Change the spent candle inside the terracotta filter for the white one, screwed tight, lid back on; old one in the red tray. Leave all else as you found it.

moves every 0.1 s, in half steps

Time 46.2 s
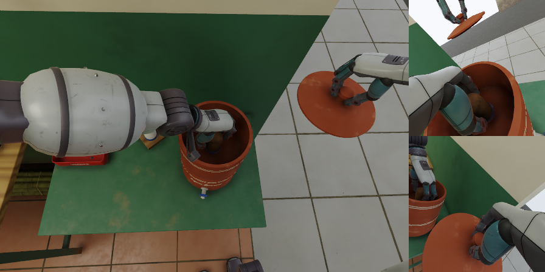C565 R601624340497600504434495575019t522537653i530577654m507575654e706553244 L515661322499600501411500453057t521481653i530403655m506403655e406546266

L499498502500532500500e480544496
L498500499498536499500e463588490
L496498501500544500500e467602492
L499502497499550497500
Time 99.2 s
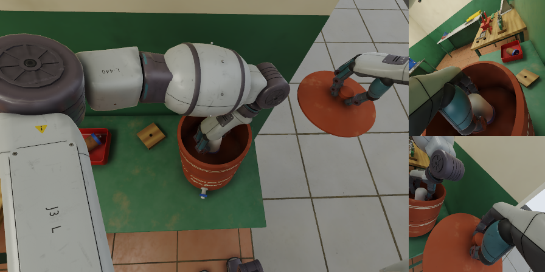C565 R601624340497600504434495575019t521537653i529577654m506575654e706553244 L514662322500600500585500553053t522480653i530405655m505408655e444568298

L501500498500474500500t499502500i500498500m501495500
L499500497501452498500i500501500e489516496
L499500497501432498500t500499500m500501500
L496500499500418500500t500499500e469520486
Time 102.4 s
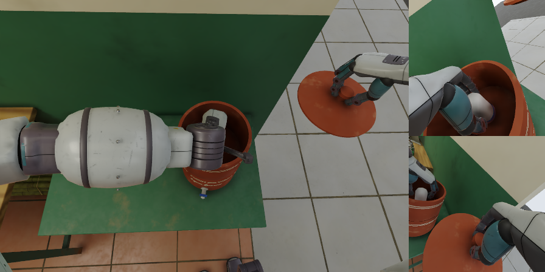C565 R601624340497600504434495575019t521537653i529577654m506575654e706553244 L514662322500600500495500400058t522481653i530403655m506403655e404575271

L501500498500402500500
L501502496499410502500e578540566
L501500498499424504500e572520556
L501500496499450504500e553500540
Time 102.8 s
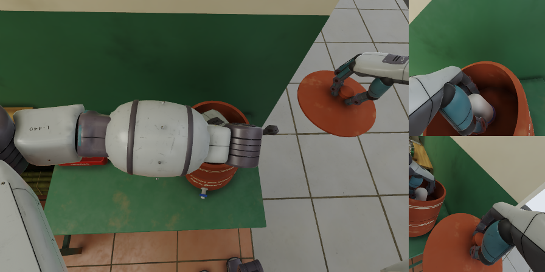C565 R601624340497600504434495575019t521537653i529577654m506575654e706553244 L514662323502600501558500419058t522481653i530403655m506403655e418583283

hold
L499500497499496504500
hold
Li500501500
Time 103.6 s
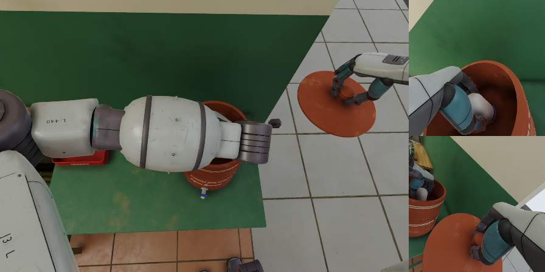C565 R601624340496600504434495575019t521537653i529577654m506575654e706553244 L514662322500600500565501424050t522478653i530408655m506408655e422582286

Lt500501500i500506500m500505500
Li500501500m500505500
L501500498m500505500
Lm500502500
Lt501487498i499511498m500504499
Lt502475495i499519496m500507497
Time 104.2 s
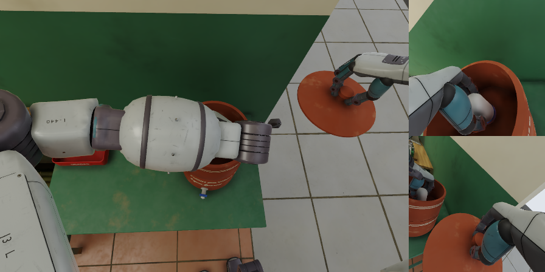C565 R601624340497600504434495575019t521537653i529577654m506575654e706553244 L514662322500600500565501424044t522476653i530410655m506413655e422582286

Lt502467492i499524494m501511496
Lt502469492
L501498498501512498500t503468492i500524494m501511497
L499498497501530498500
L499500497500552500500t503469492e457468470
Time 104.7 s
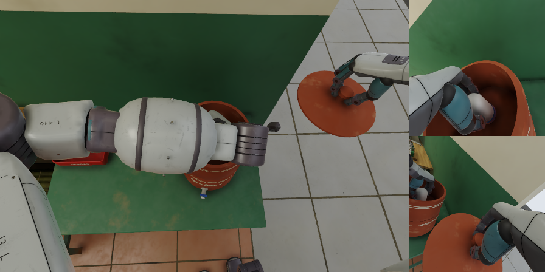C565 R601624340496600504434495575019t521537653i529577654m506575654e706553244 L514662322500600501557501418043t521475653i530411655m506414654e419581284

Rt502514496i500489496m500497499 L499500497498570499500
L499500497498586499500e426464437
L499500497501600498500e420464422
L499500496501604498500
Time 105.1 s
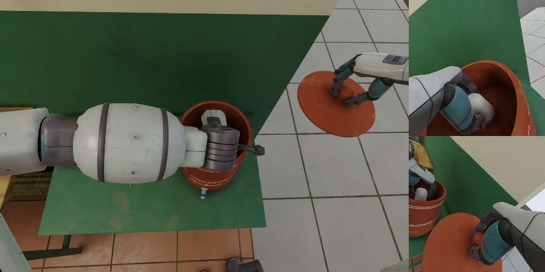C565 R601624340496600504434495575019t521537653i529577654m506575655e706552244 L514662323499600500498500400043t521475653i531411655m506414655e406573272

L499500496499598497500e445458436
L497502495497588497500e471442459
L497500495499570497500
L498500493499556497500
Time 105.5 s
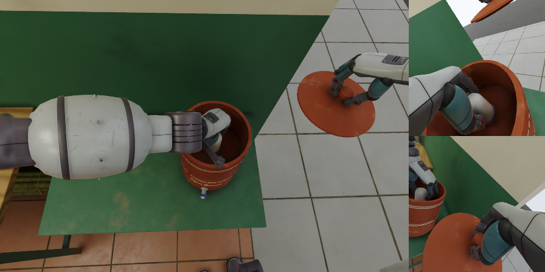C565 R601624340496600504434495575019t521537653i529577654m506575655e706553244 L514662323499600501438500421043t521475653i531411655m506413655e399562264

L498502493496552499500e527416508
L498502493496552499500
L499502496498542499500
Re498500499 L497500497499532502500e535450515
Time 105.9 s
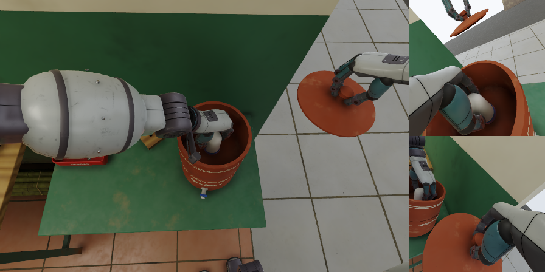C565 R601624340497600504434495575019t521537653i529577654m505575655e706552244 L514662322501600501414501449043t520475653i531411655m506413655e407544267

L496500499499528502500
L497500497498528499500e473554493
L497500497498528499500t505469492e463582490
L497500497497530501500
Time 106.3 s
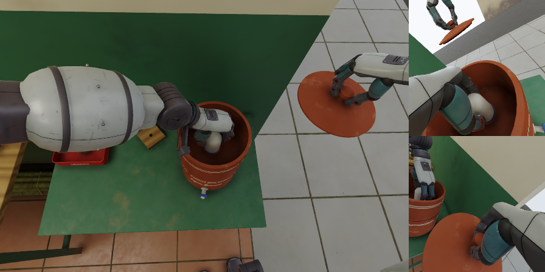C565 R601624340497600504434495575019t521537653i529577654m505575655e706552244 L514662322501600501405501468043t521475653i531411655m506413655e404552266

L497500497499530502500
L497502497500540500500
L497500497500558500500e498574512
L497500497497568501500
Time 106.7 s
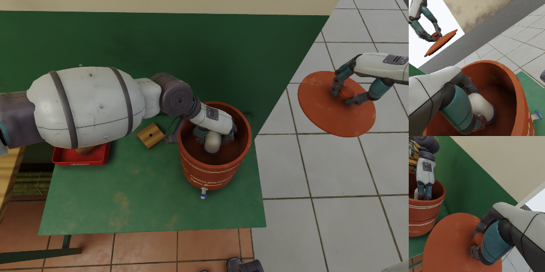C565 R601624340496600504434495575019t521537653i529577654m505575655e706552244 L515662323501600501400501500043t521475653i531411655m506414655e401567267

L497502497497580501500e535554542
L497502497499596502500
L497502497499606502500e573528569
L496502499499608504500
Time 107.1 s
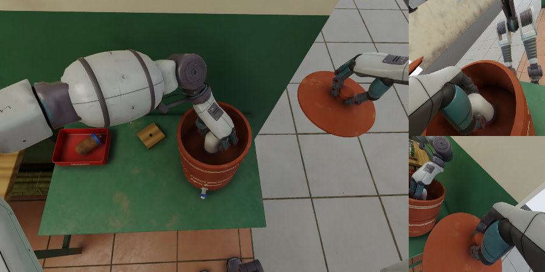C565 R601624340497600504434495575019t521537653i529577654m505575655e706552244 L515662322502600501423501564043t521475653i531411655m506413655e411578278

L496502499501608504500e590500568
L496504499501608503500e590492562
L496506499501600504500
L496506501501588504500e567490540
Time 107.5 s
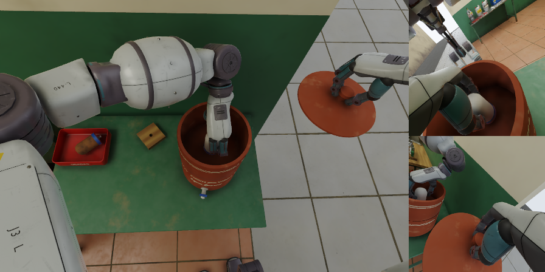C565 R601624340497600504434495575019t521537653i529577654m505575655e706552244 L515662322502600500492500600043t521475653i531411655m506414655e429578290

L496508501501574504500
L496510501501562503500e541486521
L495510503501554503500e533486517
Rt500514496i500489497m501496498 L495510503503546503500e526490512
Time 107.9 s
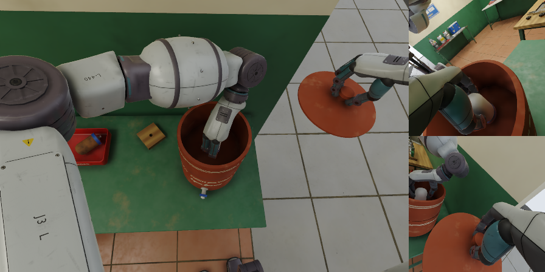C565 R601624340497600504434495575019t521537653i529577654m505575655e706552244 L515662322501600499540500592042t524476653i530411655m506415654e438575295

L495510503501540503500e518494508
L494510505502536501500e515492507
L494510505502532501500t497468492i500524493m500508497
L492510506502528501500
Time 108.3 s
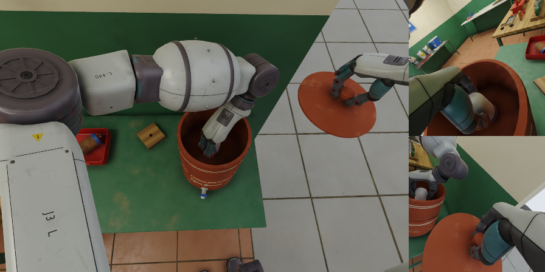C565 R601624339496600504434495575019t520537653i529577654m506575654e706553244 L515662321501600500562500578041t531475653i528410655m505418654e441573297

L492510506502522501500
hold
L494508506
hold
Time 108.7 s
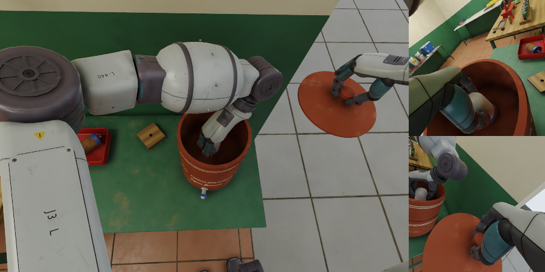C565 R601624339496600504434495575019t520537653i529577654m506575654e706552244 L515663321501600500568500573040t533474653i528410655m504418653e442573297

Lt494471493i501524494
Lt495486498i501512498m501503499
L494504506t500501500i499500500m501500500
L494502506i500499500m500499500
L494500505
Rt502514496 Lt500501500i500499500m500500499
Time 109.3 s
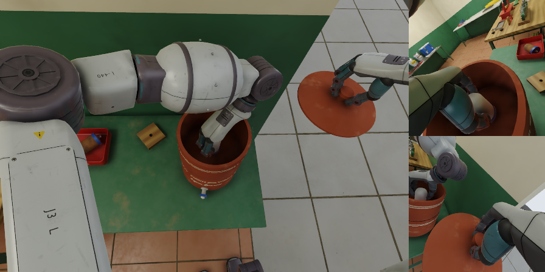C565 R601624340496600504434495575019t520537653i529577654m506575654e706552244 L515662322500600500569500572045t532477653i528408655m504416654e442572297

Li500499500m500499500
Lt499505500i500495500m501495500
Lt494508500i501493500m501486500
L499482502t491510500i501491500m501484500
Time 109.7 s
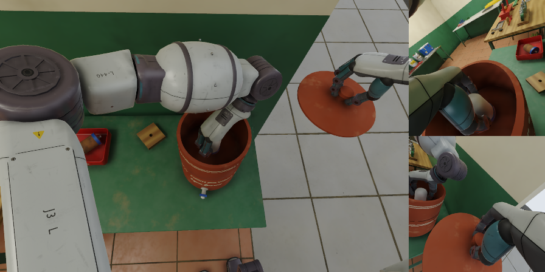C565 R601624340497600504434495575019t521537653i529577654m506575654e706552244 L514662322500600500570500572058t529482653i528402655m504407654e442572297

L500454500t492510500i501490500m502483500e495466494
R483494495 L500428500500490500500t495507500m501491500e492454491
R456496488 L499412497500476500500t497503500i501496500e488456490
R431498485 L497412497500460500500e483454486
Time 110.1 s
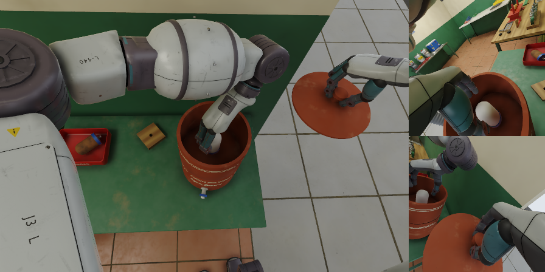C565 R595624338496600504434495575019t521537653i529577654m506575654e706556247 L515646322500600500560499580076t522490653i530394655m505394654e440564295

R417496484 L496412501500444500500e482424478
R413496483 L489418501500436500500e474426471
R416498480 L471440493498434499500e447462462
R418496480e458626592 L449460488499434497500
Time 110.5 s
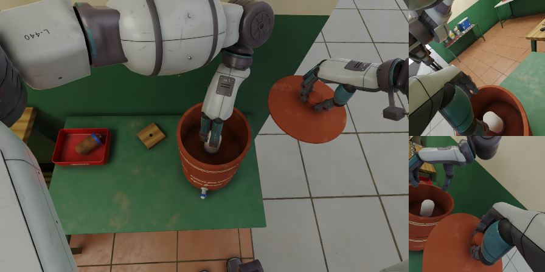C565 R577625335496600504434495575019t521537653i529577654m506575654e702581265 L510631321499600501518499598075t522490653i530394655m505394654e433551289

R412496481e442616597 L427474485499432497500e402510440
R402494480e425612606 L410484480499430497500e388516423
R396498476e406608611 L396496476498426499500e382510408
R394498477e391596613 L393494475498420499500e384504390
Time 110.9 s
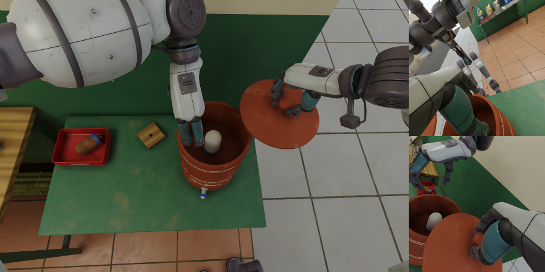C565 R556625331496600504434495575019t521537653i529577654m506575654e687606287 L491628317499600500464499593075t522490653i530394655m505394654e411552273

R393498475e382580608 L391492472501418498500e386504376
R393498475e374564599 L391490474501418498500e395506366
R391498474e371552591 L391490472500418500500e408508360
R391498474e370542581 L391492472500420500500e420512355
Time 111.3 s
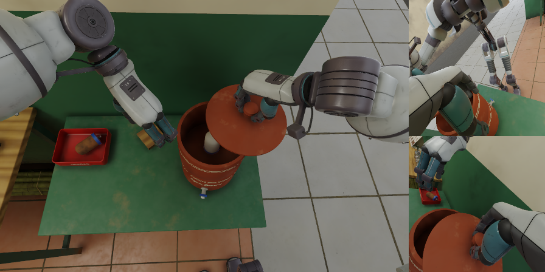C565 R532626325496600504434495575019t521537653i529577654m506575654e660621308 L467626312499600500416499554075t522490653i530394655m505394654e388553244

R396502476e376534566 L391492474501420498500e429516352
R410518480e396532545 L391492474501420498500e442520350
R432532483e428532523 L397492474500422500500e455524356
R464536489e467530504 L409490477500430500500e469524373
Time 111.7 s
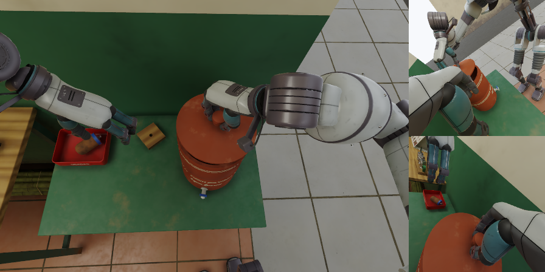C565 R514632321497600504434495575019t521537653i529577654m506575654e637628318 L444624306500600500400500497075t522490653i530394655m505394654e375557212

R489530496e495520494 L426492481500442500500e481522395
R503516499e506508494 L450496486502460501500
R504500501e505500497 L471496493502476501500
Re502498501 L486498498
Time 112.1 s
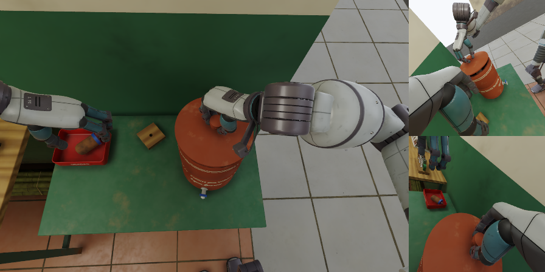C565 R514635321497600504434495575019t521537653i529577654m506575654e637631317 L434623304501600501405501470075t522490653i530394655m505394654e372561195

L496500501499498502500
L500500500
hold
hold
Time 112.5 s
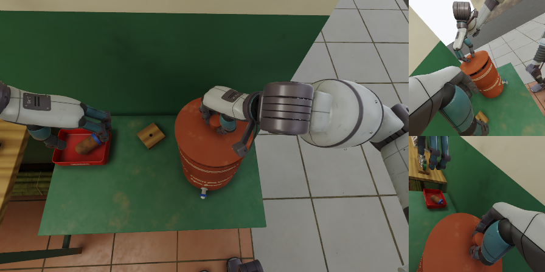C565 R514636321497600504434495575019t521537653i529577654m506575654e637631317 L434623304500600500405500470075t522490653i530394655m505394654e372561195

hold
hold
hold
R501502498
R501512498 L501498498
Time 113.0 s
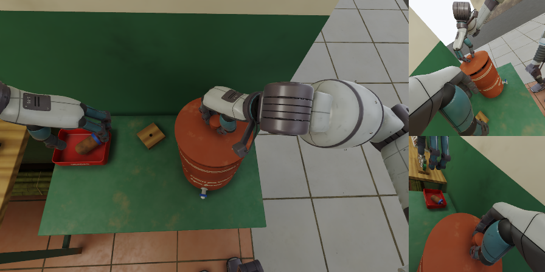C565 R514636321497600504434495575019t521537653i529577654m506575654e637631316 L434623304500600500405500470075t522490653i530394655m505394654e372561195

R501514498
R501510498
R501508498
R500508500
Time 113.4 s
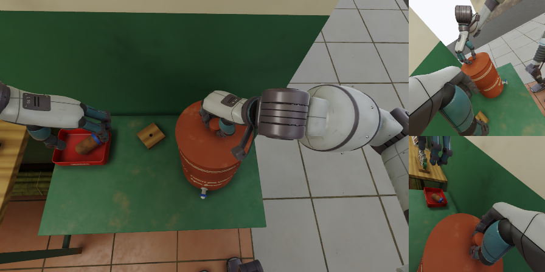C565 R514640321497600504434495575019t521537653i529577654m506575654e638633315 L434623304500600500405500470075t522490653i530394655m505394654e372561194

hold
hold
hold
R500502500t501507498i500494498m500498499 Lt499503500i500497500m500496501
Rt499500500i500499500m500499500 Lt499507500i500493500m500493501
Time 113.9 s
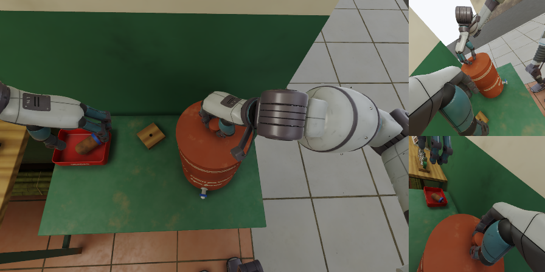C565 R514640321497600504434495575019t521537652i530577654m506575654e638634315 L434623304500600500405500470078t522491653i530393655m505392655e372561195

R501500498t500499500i500501500m500501500 Lt500510500i500490499m500490500
Rt500499500 Lt500511500i500489500m501489500
R500500500t500499500i500501500m500501500 Lt500512500i500489500m501489500
Rt500499500i500501500m500501500 Lt500511500i500489500m500489500
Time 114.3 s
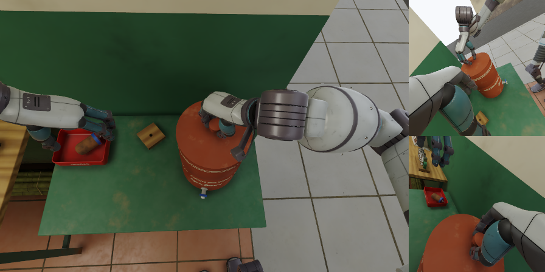C565 R514640321497600504434495575022t521535653i530579654m506576654e638634315 L434623304500600500405500470106t521505653i530378655m506379655e372561195

Rt500495500i500505500m500506500 Lt500511499i500494500m500489500
Rt500490500i500510499m500512499 Li500494499
Rt501484500i500512500m500515500
Ri500512500m500514500
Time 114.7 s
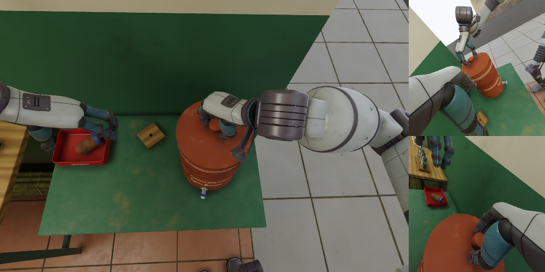C565 R514640321497600504434495575046t521524653i530590654m506589654e638634314 L434623304500600500405500470119t521514652i530372654m506370655e372561195

Rt500489501i500511501m500512501
Rt500490500i500511500m500511500
Rt500490500i500511500m500511500
R500494500t500489500i500511500m500511500
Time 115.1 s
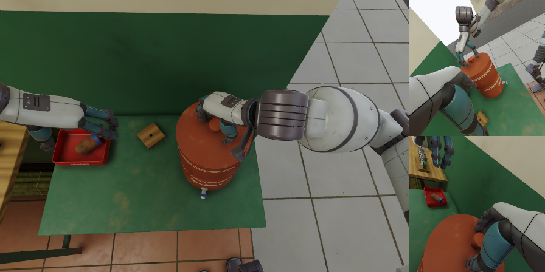C565 R514640321497600504434495575072t521511653i530603655m506603654e638634314 L434623304500600500405500470119t521514652i530372654m506370655e372561195

R500472500t500489500i500511500m500511500
R502446501t500488500i500511500m500511500
R513424504t500488500i500511500m500511500e493454527
R529416507t500488500i500511500m500512500
